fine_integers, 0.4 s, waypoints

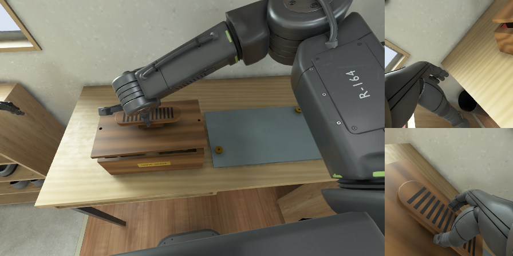R 481 78 1087, 0 0 -100, 100 -1 0, 50, tips 13 9 105, 20 71 105, 5 71 105, -9 36 47, -18 35 43. L 501 482 1089, 0 0 -100, -97 26 0, 81, tips 13 10 103, 18 -89 104, 3 -90 105, -11 -90 102, -24 -88 86. Base. Head -9 54. Camera 126 -4 1495, 57 -9 -81, -15 -99 1
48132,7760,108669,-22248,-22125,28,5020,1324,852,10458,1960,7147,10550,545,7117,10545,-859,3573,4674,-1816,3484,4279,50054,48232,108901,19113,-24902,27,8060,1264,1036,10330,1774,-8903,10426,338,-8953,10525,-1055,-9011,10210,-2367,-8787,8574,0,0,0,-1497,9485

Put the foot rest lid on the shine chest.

48089,7561,108913,-22244,-22118,2,3570,1324,3756,9858,1876,5906,10447,543,5581,10210,-891,3514,4714,-1765,3410,4344,50025,48061,109033,19125,-24918,25,8060,1262,1034,10330,1774,-8903,10426,338,-8953,10525,-1055,-9011,10210,-2367,-8787,8574,-3,3394,-545,-1475,9473
